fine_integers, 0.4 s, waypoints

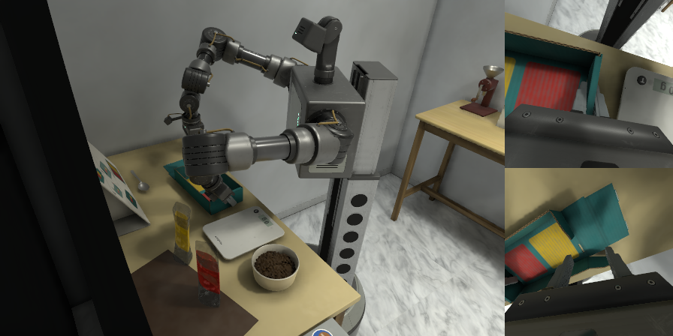R 504 -94 95, 2 -1 -100, 34 -94 1, 60. L 352 133 20, -45 -31 -84, -57 82 0, 9. Base. Camera 341 1148 808, -5 -84 -54, -100 4 3
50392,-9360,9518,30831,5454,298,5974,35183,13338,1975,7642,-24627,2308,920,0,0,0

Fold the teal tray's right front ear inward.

44995,-16179,8022,29496,7885,1077,5974,35005,13252,1580,7504,-24325,2375,0,-4,0,-1
